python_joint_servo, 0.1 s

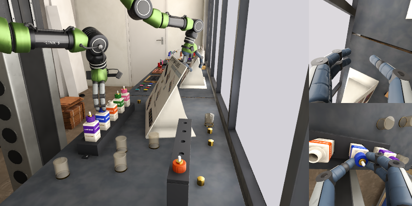R joints -53 -23 109 22 -71 121, 214 -25 124, 7 -23 -97, 29 -93 24, 19, tips 0 -18 144, 12 19 146, -12 17 146. L joints 37 34 49 -7 -103 -29, 553 559 180, 34 -1 -94, -93 -17 -34, 40, tips 0 29 146, 12 -28 147, -12 -28 147. Torso joints 819. Base. Camera 550 -711 377, -18 93 -32, 98 18 -2
right.servo_j([-0.919, -0.401, 1.897, 0.390, -1.245, 2.113])
right.gripper.move(0.019)
right.move_thumb(0.000, -0.018, 0.144)
right.move_index(0.012, 0.019, 0.146)
right.move_middle(-0.012, 0.017, 0.146)
left.servo_j([0.650, 0.601, 0.850, -0.113, -1.790, -0.512])
left.gripper.move(0.040)
left.move_thumb(0.000, 0.029, 0.146)
left.move_index(0.012, -0.028, 0.147)
left.move_middle(-0.012, -0.028, 0.147)
torso.move(0.819)
base.move(0.000, 0.000, 0.000)

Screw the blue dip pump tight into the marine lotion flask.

right.servo_j([-0.938, -0.412, 1.903, 0.286, -1.125, 2.432])
right.gripper.move(0.004)
right.move_thumb(0.000, -0.004, 0.139)
right.move_index(0.012, 0.004, 0.141)
right.move_middle(-0.012, 0.006, 0.142)
left.move_thumb(0.000, 0.029, 0.145)
left.move_index(0.012, -0.029, 0.147)
